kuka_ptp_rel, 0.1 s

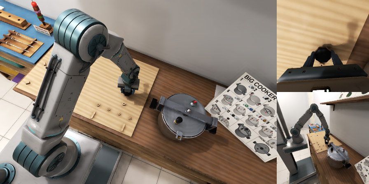R joints 10 39 -7 116 10 26 -41, 492 -122 831, -1 0 -100, 27 -96 0, 52. Torso joints 533. Base. Camera 100 -247 1626, 46 7 -88, 36 -93 11

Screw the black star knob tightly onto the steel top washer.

PTP_REL {A1 -0.52, A2 -2.55, A3 -0.60, A4 0.05, A5 -0.64, A6 2.47, A7 0.58}
GRIP(42.1)
